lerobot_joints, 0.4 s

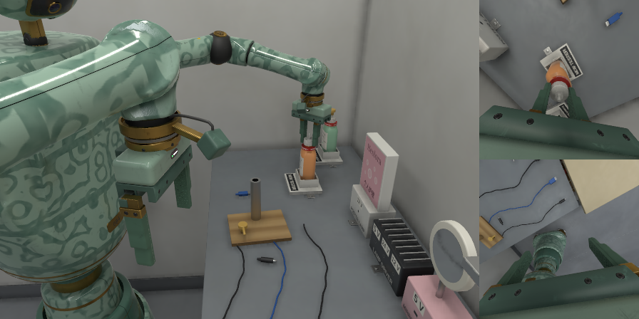R joints 118 52 -91 120 -112 120 -152, 401 -216 344, 0 0 -100, 0 -100 0, 110. L joints 103 58 -112 66 126 -90 94, 538 492 163, -1 0 -100, -88 48 1, 32. Torso joints 316. Base. Camera 599 -565 637, -23 86 -46, 97 25 -3
{"right_j1.pos": 118.3, "right_j2.pos": 52.3, "right_j3.pos": -91.0, "right_j4.pos": 119.8, "right_j5.pos": -112.3, "right_j6.pos": 119.6, "right_j7.pos": -152.1, "right_grip.pos": 100, "left_j1.pos": 102.8, "left_j2.pos": 58.1, "left_j3.pos": -111.6, "left_j4.pos": 65.8, "left_j5.pos": 126.2, "left_j6.pos": -90.1, "left_j7.pos": 94.0, "left_grip.pos": 29, "t1.pos": 316.0, "forward.pos": 0.0, "left.pos": 0.0, "turn_left.pos": 0.0}

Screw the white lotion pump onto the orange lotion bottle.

{"right_j1.pos": 118.3, "right_j2.pos": 52.3, "right_j3.pos": -91.0, "right_j4.pos": 119.8, "right_j5.pos": -112.3, "right_j6.pos": 119.6, "right_j7.pos": -152.1, "right_grip.pos": 100, "left_j1.pos": 100.1, "left_j2.pos": 58.6, "left_j3.pos": -106.9, "left_j4.pos": 66.1, "left_j5.pos": 124.2, "left_j6.pos": -91.8, "left_j7.pos": 45.4, "left_grip.pos": 20, "t1.pos": 315.8, "forward.pos": 0.0, "left.pos": 0.0, "turn_left.pos": 0.0}
